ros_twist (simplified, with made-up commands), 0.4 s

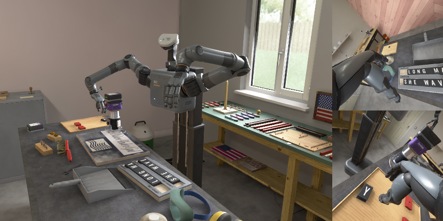R 255 -563 98, 0 2 -100, -2 100 2, 55, tips 17 11 123, 27 82 125, 6 82 125, -13 40 66. L 427 413 374, 0 0 -100, -90 -43 -1, 96, tips 17 13 122, 29 -106 123, 6 -107 125, -18 -107 121. Base. Camera 1280 1308 674, -65 -72 -27, -74 67 1

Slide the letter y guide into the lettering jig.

right_twist: {linear: {x: -0.069, y: -0.038, z: -0.105}, angular: {x: 0.01, y: 0.00, z: 0.09}}
right_gripper: {position: 0.054}
right_thumb: {thumb_x: 0.000, thumb_y: 0.000, thumb_z: 0.000}
right_index: {index_x: 0.000, index_y: 0.000, index_z: 0.000}
right_middle: {middle_x: 0.000, middle_y: 0.000, middle_z: 0.000}
right_ring: {ring_x: 0.000, ring_y: 0.000, ring_z: 0.000}
left_twist: {linear: {x: 0.000, y: 0.000, z: 0.000}, angular: {x: 0.00, y: 0.00, z: 0.00}}
left_gripper: {position: 0.096}
left_thumb: {thumb_x: 0.000, thumb_y: 0.000, thumb_z: 0.000}
left_index: {index_x: 0.000, index_y: 0.000, index_z: 0.000}
left_middle: {middle_x: 0.000, middle_y: 0.000, middle_z: 0.000}
left_ring: {ring_x: 0.000, ring_y: 0.000, ring_z: 0.000}
cmd_vel: {linear: {x: 0.000, y: 0.000}, angular: {z: 0.000}}
